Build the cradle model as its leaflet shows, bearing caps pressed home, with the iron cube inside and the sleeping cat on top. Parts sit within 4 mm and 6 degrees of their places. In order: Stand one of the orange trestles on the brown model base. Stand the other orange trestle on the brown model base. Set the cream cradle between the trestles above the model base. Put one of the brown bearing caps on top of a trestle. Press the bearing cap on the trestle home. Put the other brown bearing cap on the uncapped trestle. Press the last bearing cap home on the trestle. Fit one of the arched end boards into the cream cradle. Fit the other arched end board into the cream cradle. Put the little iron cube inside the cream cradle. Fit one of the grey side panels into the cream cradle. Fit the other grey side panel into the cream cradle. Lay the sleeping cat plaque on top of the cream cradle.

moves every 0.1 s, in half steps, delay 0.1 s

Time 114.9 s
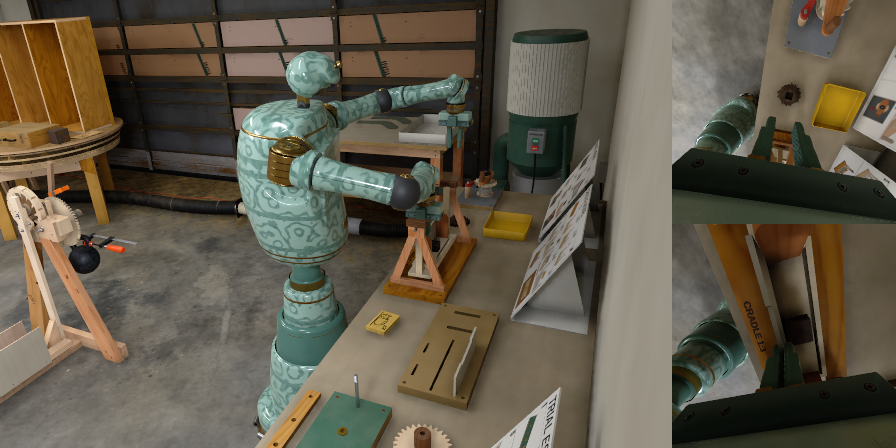C523 R555688640500600499590500456004e531619573 L596640732500600500590500456024e533599765

hold
hold
R500500500500500500518
hold
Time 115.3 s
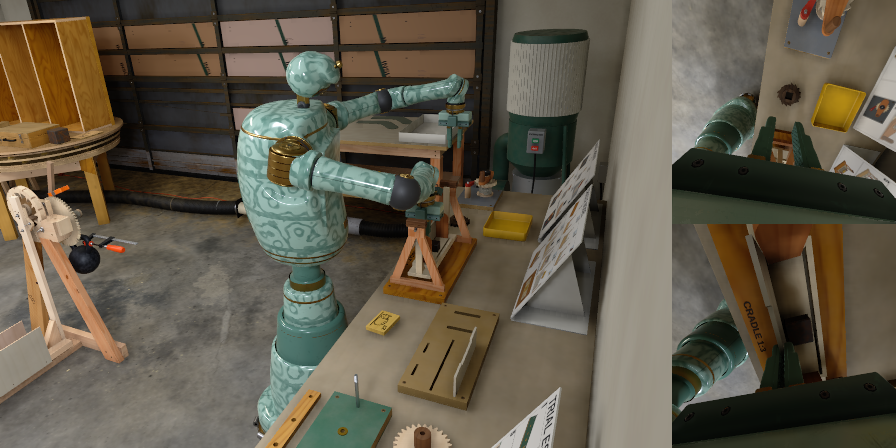C523 R554688640500600499590500456004e531619573 L596640732500600500590500456024e533599765

hold
R498500500
R498496500
R498476500
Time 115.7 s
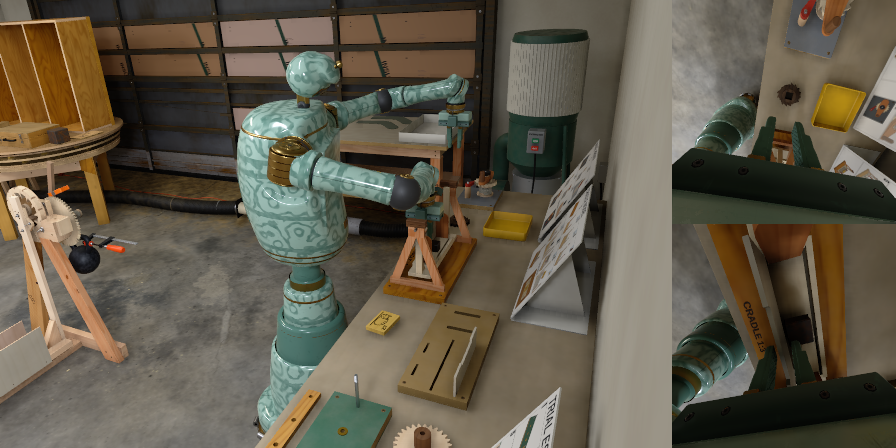C523 R554689640500600499590500456022e531619573 L596640732500600500590500456024e533599765

R502456498
R508446486
R517448468
R532460435
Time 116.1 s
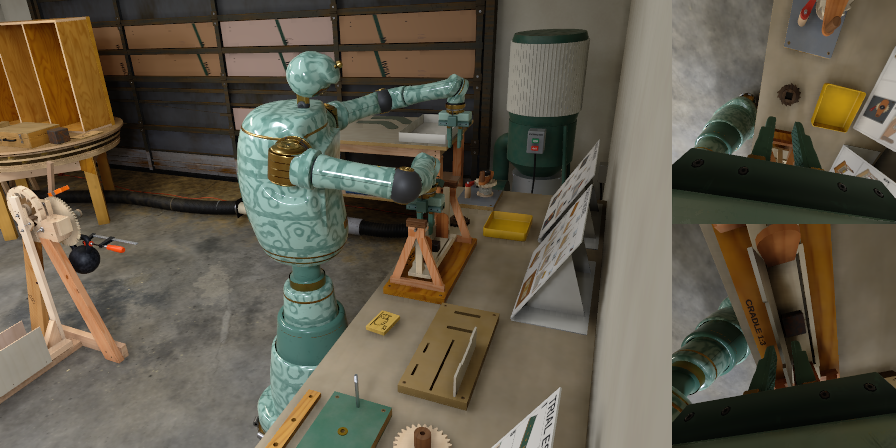C523 R556680638500600499590500456022e532614571 L596640732500600500590500456024e533599765

R544472409
R546488393
R543498387
R537504385500500500500
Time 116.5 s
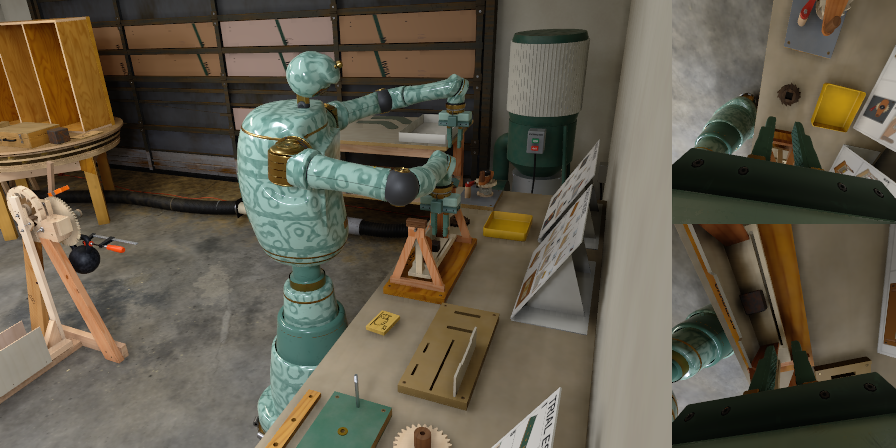C523 R565675618500600499590500456022e528610559 L596640732500600500590500456024e533599765

R531506381
R523510375
R515510372500500500506
R505508372
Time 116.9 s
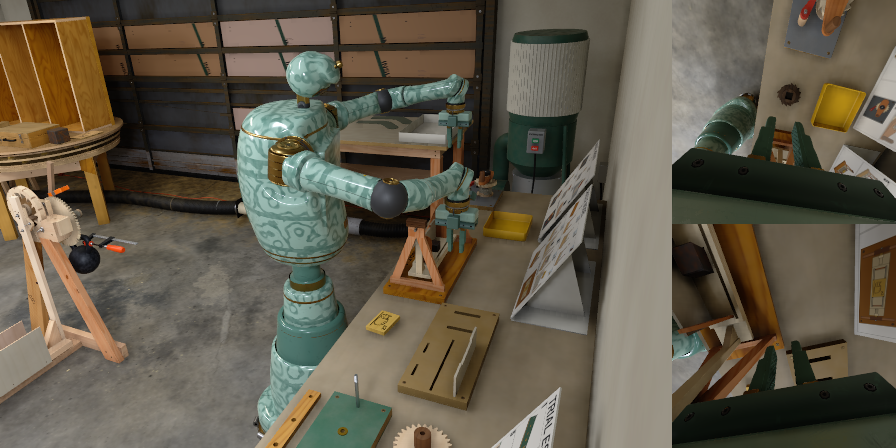C523 R571677593500600500590500456022e520612545 L596640732500600500590500456024e533599765

R497506370
R491506372
R487506370
R483510370
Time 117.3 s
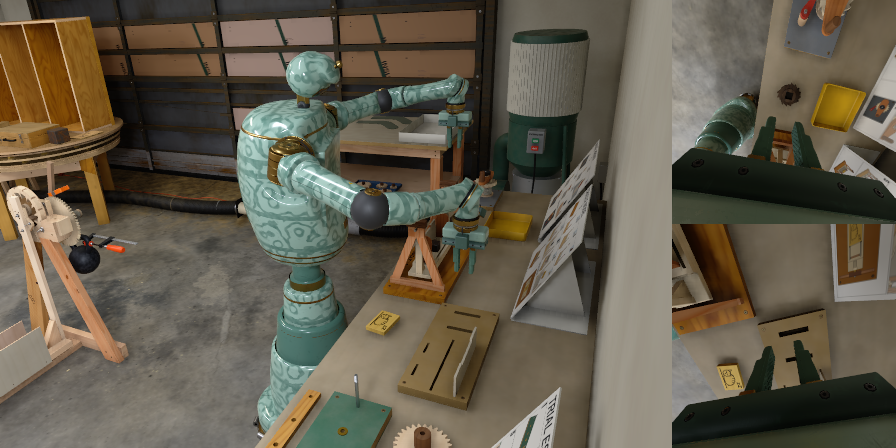C523 R571678566500600500590501457028e509613533 L596640732500600500590500456024e533599765

R481512372
R477512375
R475514373
R471518373
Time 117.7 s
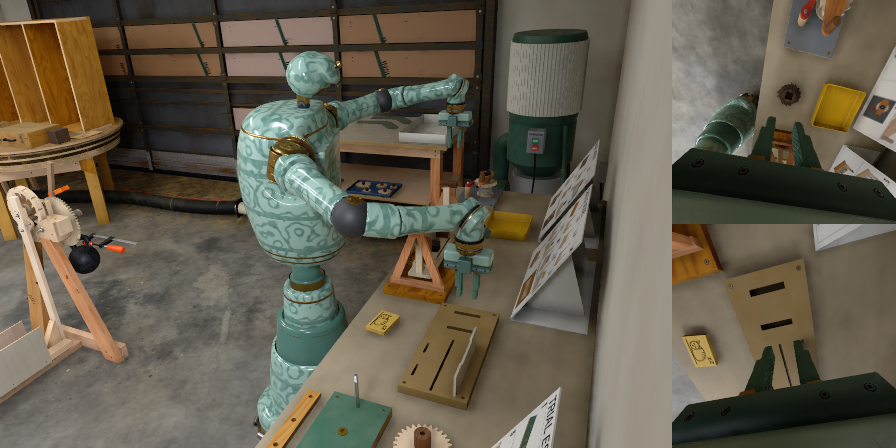C523 R567681538500600501590501456028e498614525 L596640732500600500590500456024e533599765

R469520377
R467522383
R472520395
R476516419
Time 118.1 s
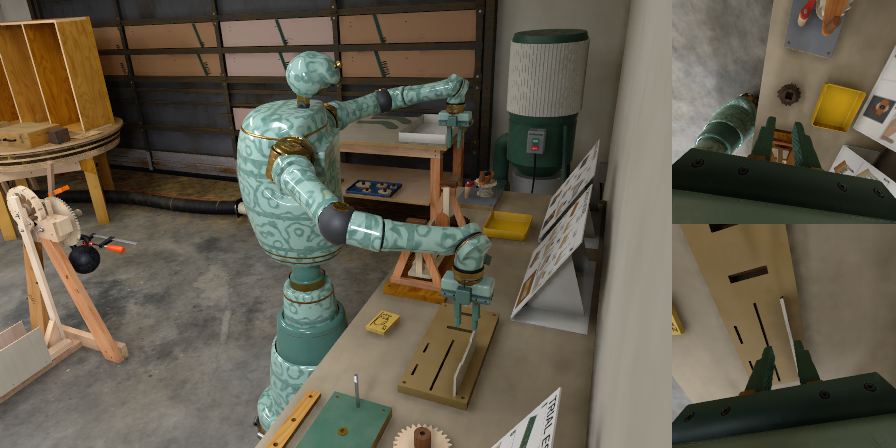C523 R560686513499600501590501456028e490615522 L596640732500600500590500456024e533599765

R485510444
R491506472
hold
hold
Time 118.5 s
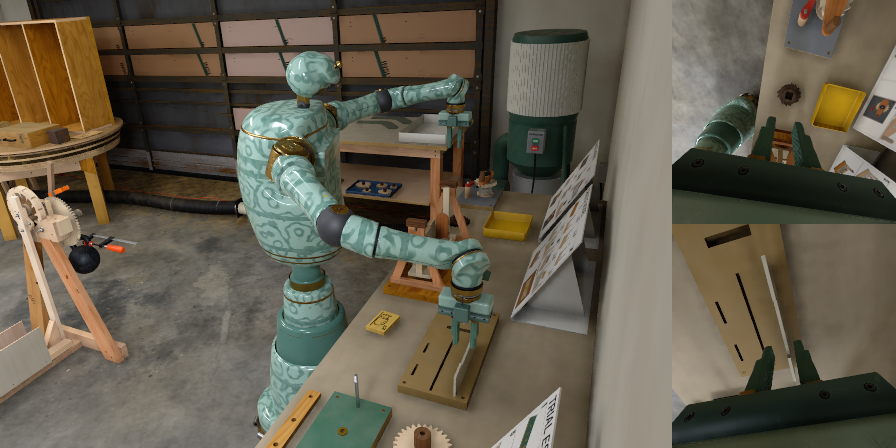C523 R557688503500600500590501456028e489617521 L596640732500600500590500456024e533599765

hold
R500498500
hold
R500506500
R500520500
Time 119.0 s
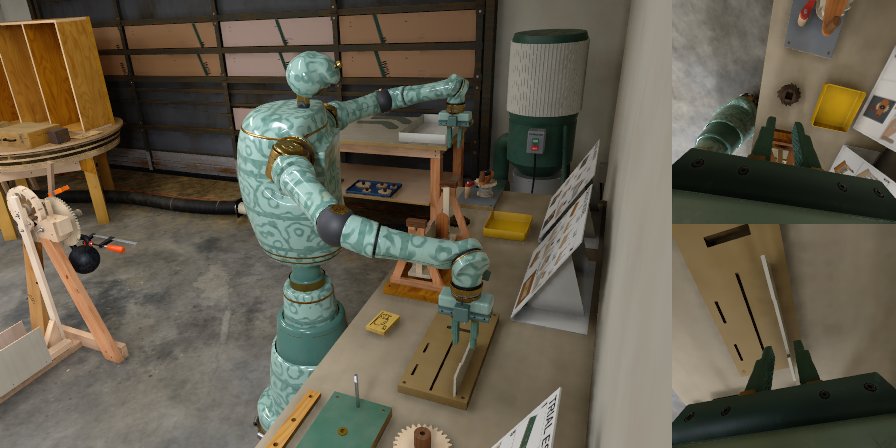C523 R557688503500600500590500456028e489617521 L596640732500600500590500456024e533599765

R500536500
R500550500
R500550500
R500542500
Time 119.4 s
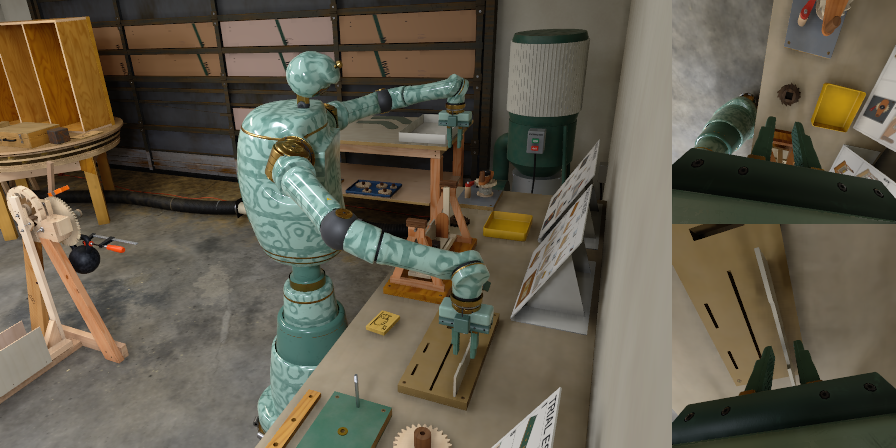C523 R558696503500600500590501456028e491620523 L596640732500600500590500456024e533599765

R500528500500500500500
R498516500
R498506500500500500472
hold
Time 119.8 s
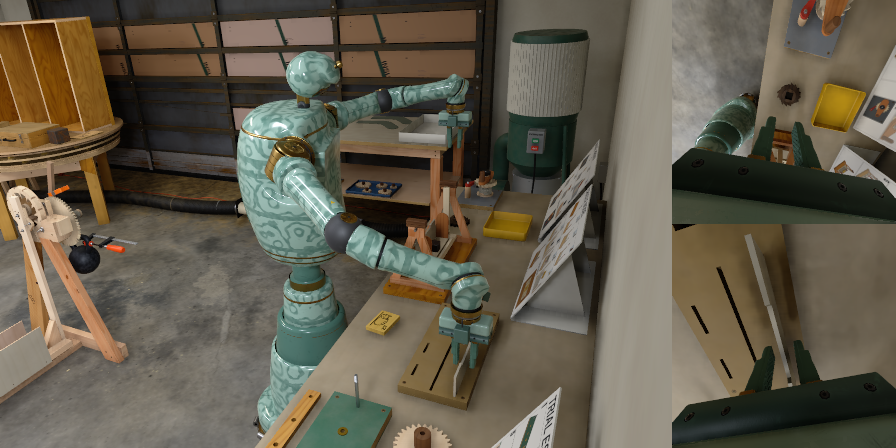C523 R558702502499600500590501456028e493623525 L596640732500600500590500456024e533599765

hold
hold
R500488500
R500468500
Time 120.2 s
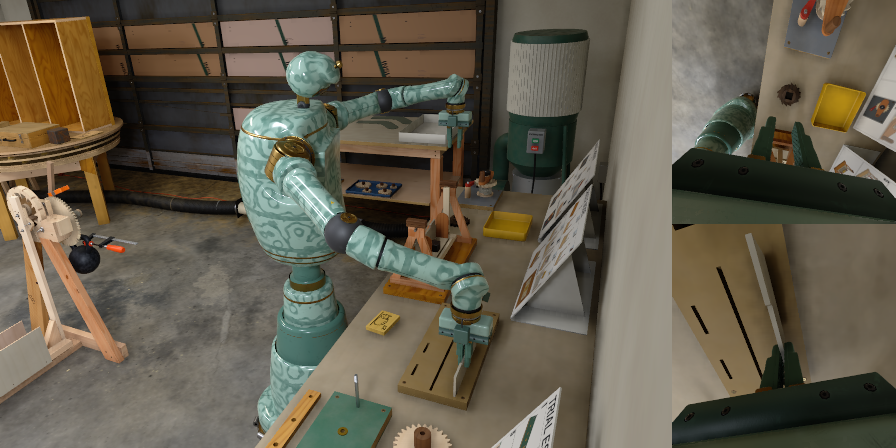C523 R558702503499600500590501456004e493623525 L596640732500600500590500456024e533599765

R500454506
R500452516e490474486
R507456540e490472488
R512458568
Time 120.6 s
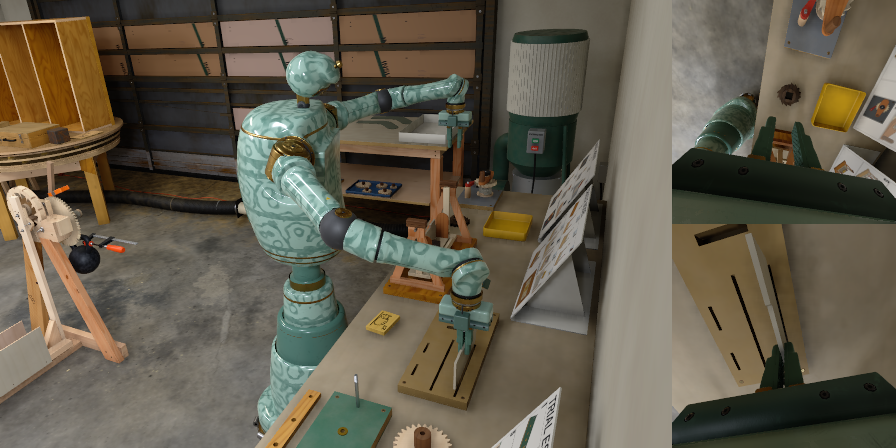C523 R558693505499600500590500456004e491620523 L596640732500600500590500456024e533599765

R516464594
R519470610
R521478620
R521482624
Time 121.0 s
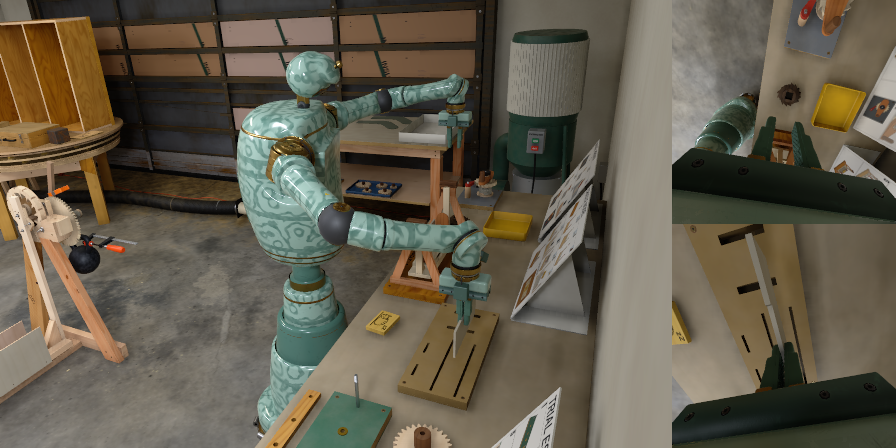C523 R562686525500600500590500456004e490616522 L596640732500600500590500456024e533599765

R519486622
R519488622
R519488622e547496529
R517490624e553494535
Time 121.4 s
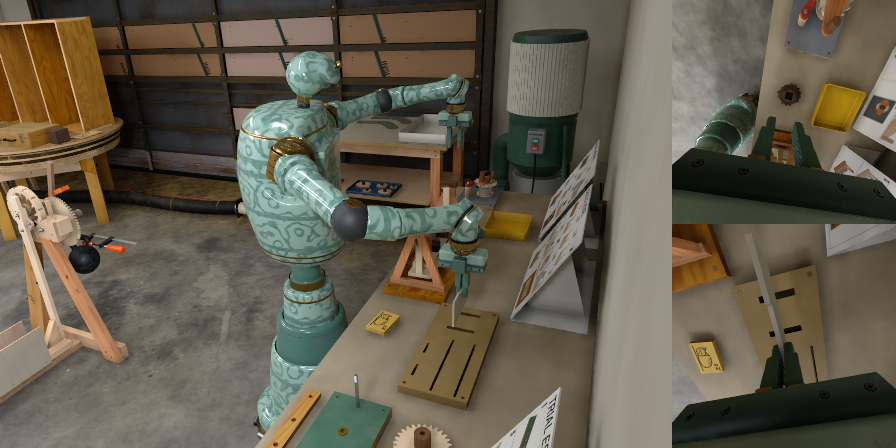C523 R566683551499600500590501456004e497616525 L596640732500600500590500456024e533599765

R517490622
R515490624
R515490626
R513492622
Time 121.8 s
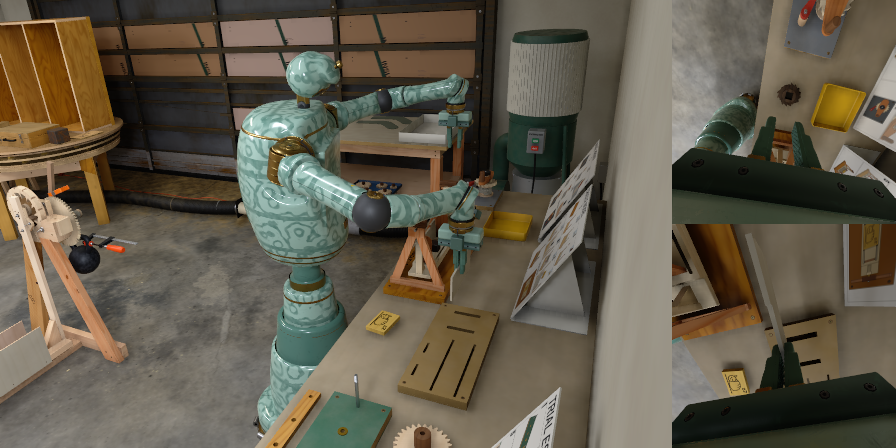C523 R569681577499600500590501456004e509615534 L596640732500600500590500456024e533599765

R511494622500500498500
R507494624
R501498622
R497502618
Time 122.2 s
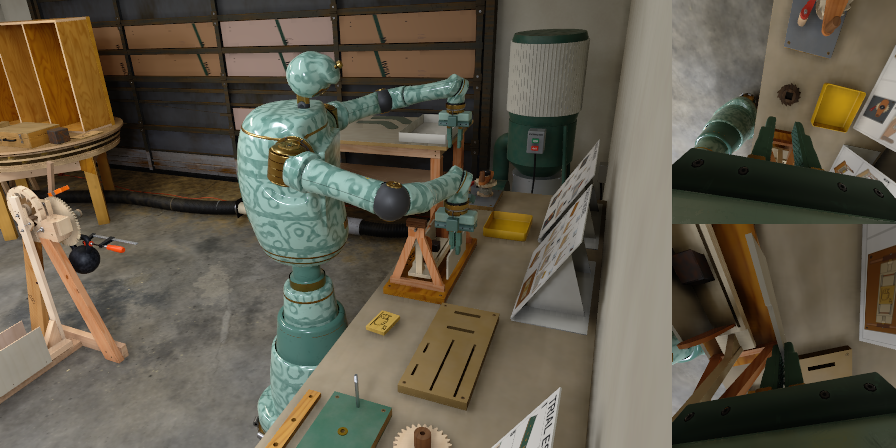C523 R571680603500600499590500456004e521615548 L596640732500600500590500456024e533599765

R489506614
R482508604
R482508588
R483508564
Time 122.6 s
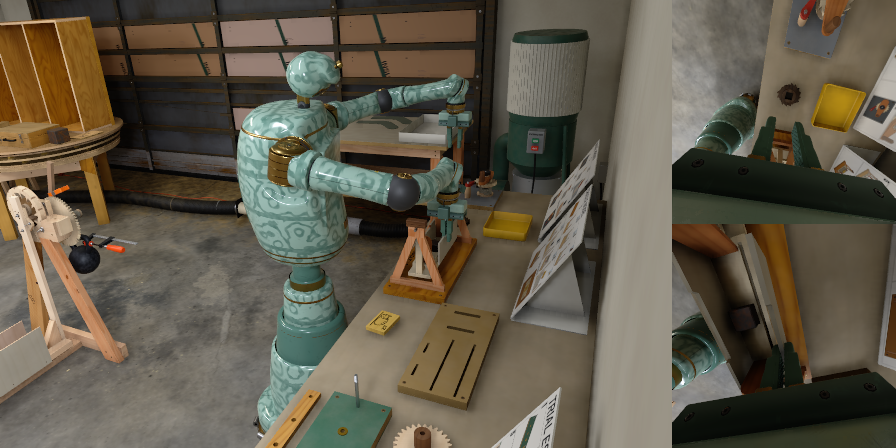C523 R569682626500600499590500456004e529616564 L596640732500600500590500456024e533599765

R489504538
R494502516
hold
hold
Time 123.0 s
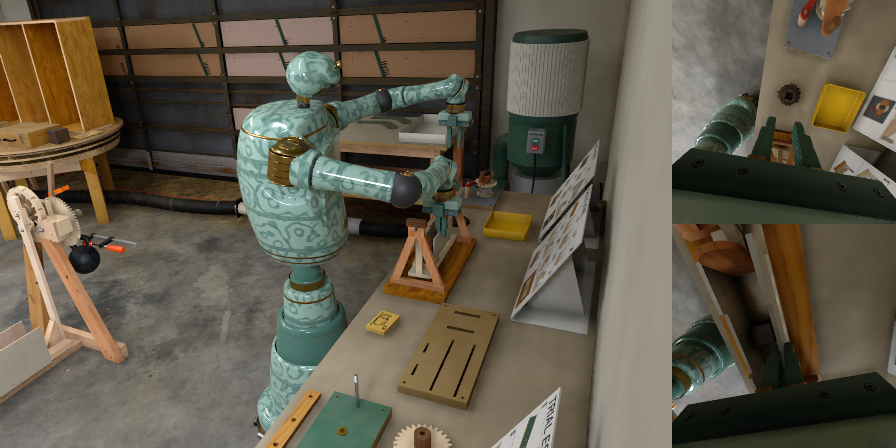C523 R567683633500600499590500456004e531617571 L596640732500600500590500456024e533599765

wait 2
R496504500
R494510502502498500500
R494510502
R496506502
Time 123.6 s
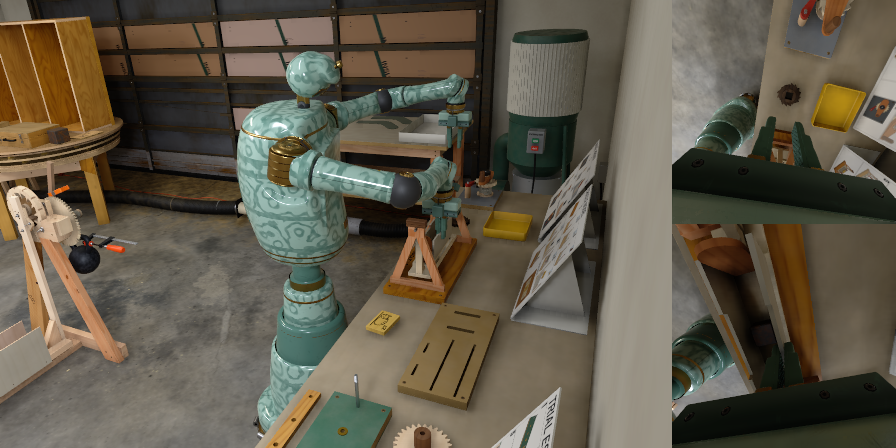C523 R566684634500600500590500457004e531618571 L596640732500600500590500456024e533599765

R496510500
R498514500
R500516500
R498516500
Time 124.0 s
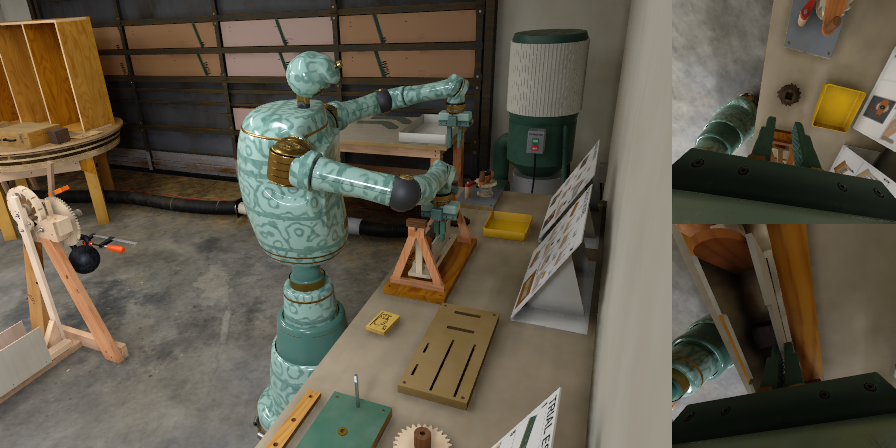C523 R566686634500600500590500457004e531619571 L596640732500600500590500456024e533599765

R498510500
hold
hold
hold
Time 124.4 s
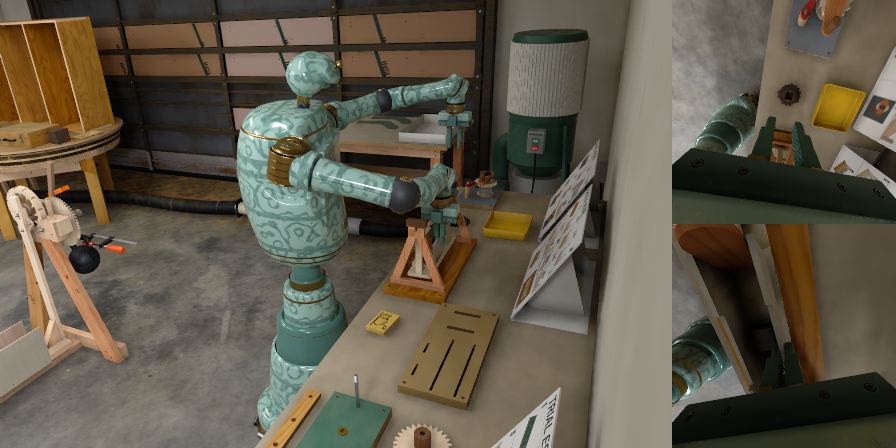C523 R566689634500600500590500457004e531621572 L596640732500600500590500456024e533599765

hold
hold
R500500500500500500518
hold
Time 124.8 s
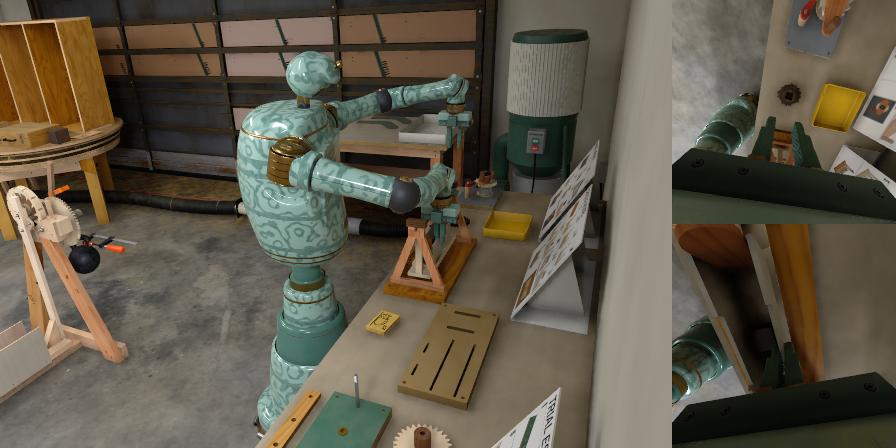C523 R566689634500600500590500457004e531621572 L596640732500600500590500456024e533599765

hold
hold
R498488500
R498468500
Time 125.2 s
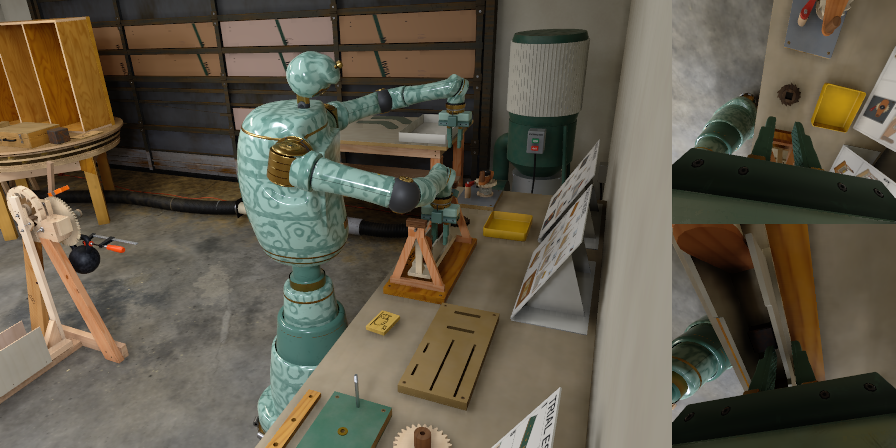C523 R566689634500600500590500457022e531621572 L596640732500600500590500456024e533599765

R494446492
R484434482500502500500
R469428463500506500500
R455424441500508500500
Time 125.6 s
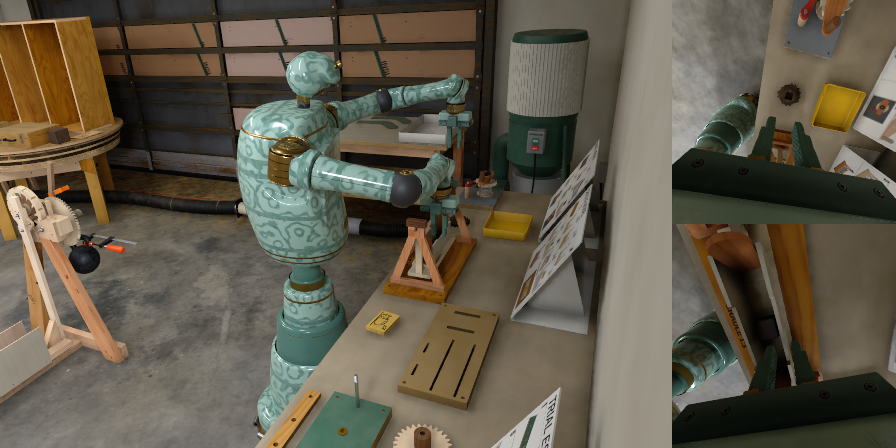C523 R564679632500600500590500456022e531614568 L596640732500600500590500456024e533599765

R442428421500510500500
R434438410500512502500
R434452406500512502540
R436470409498510502540
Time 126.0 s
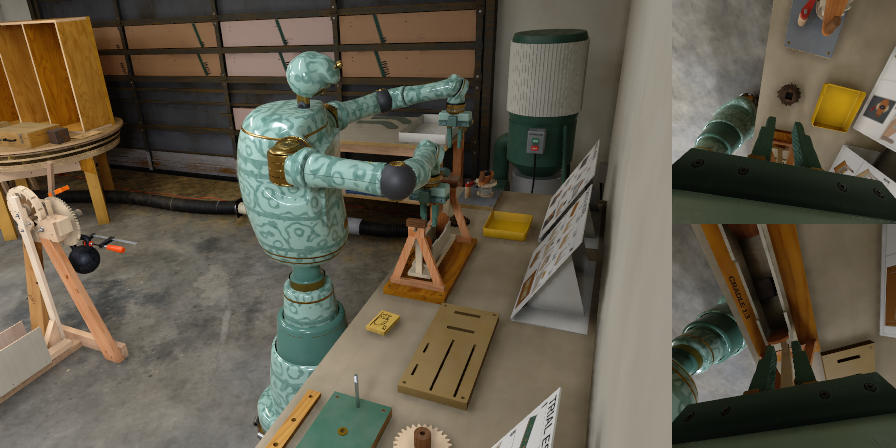C523 R554664617501600501587500450022e524603550 L596640732500600500590500456024e533599765

R438486409498508502540
R440504413498506502514
R442522413
R440542411
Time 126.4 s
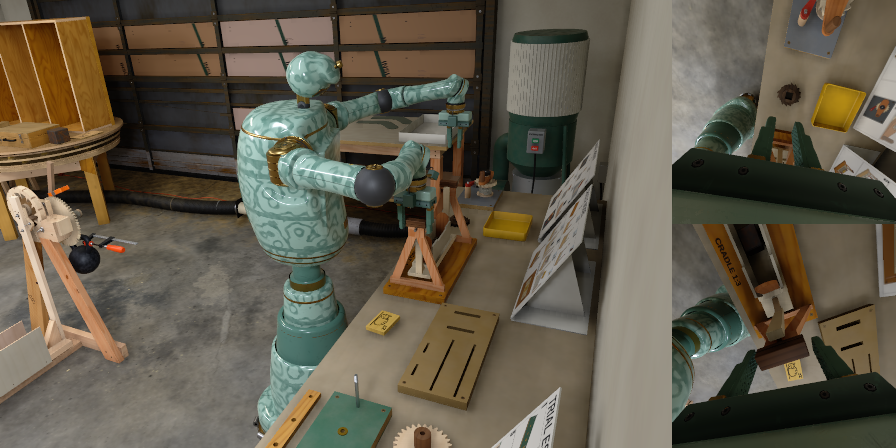C523 R541661598501600500584499445074e510600533 L596640732500600500590500456024e533599765

R438560411
R438574415
R442582423
R446590427
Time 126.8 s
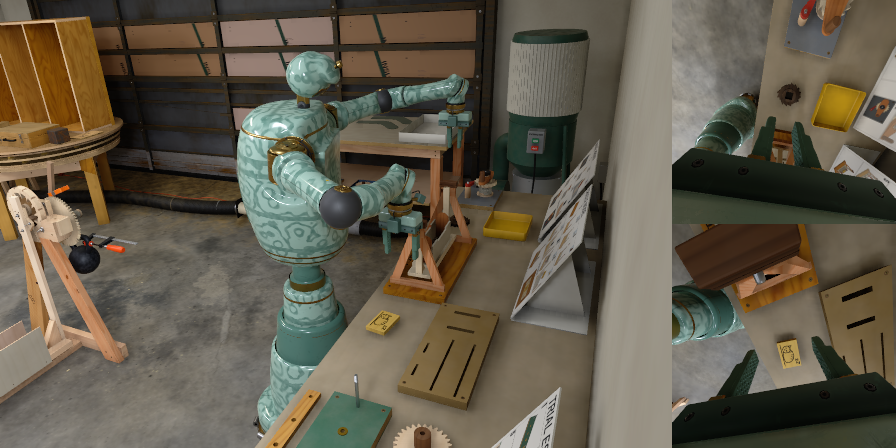C523 R529672580500600500583500445074e489607520 L596640732500600500590500456024e533599765

R450590433
R455586441
R463574453498502500500
R473556465
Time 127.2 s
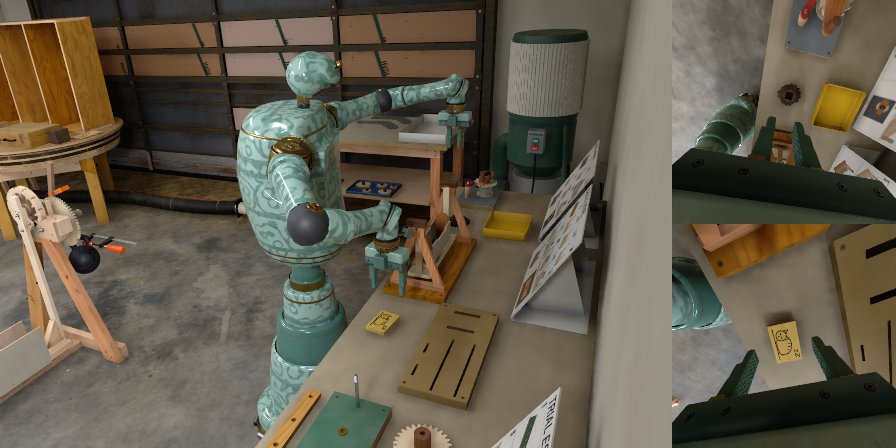C523 R518691566500600500583500445074e472612515 L596640732500600500590500456024e533599765

R486532480500502500500
hold
R498502498
hold
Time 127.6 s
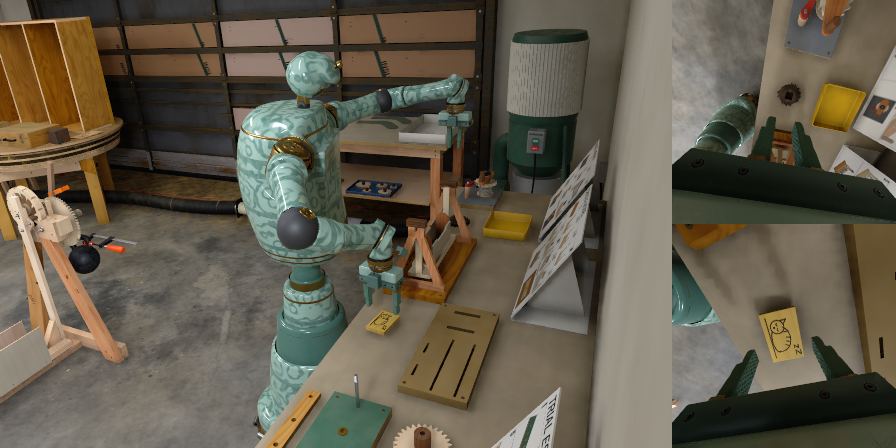C523 R514699561500600500583500444074e468614514 L596640732500600500590500456024e533599765

hold
R500522502
R498546504
R498558504
R500552502
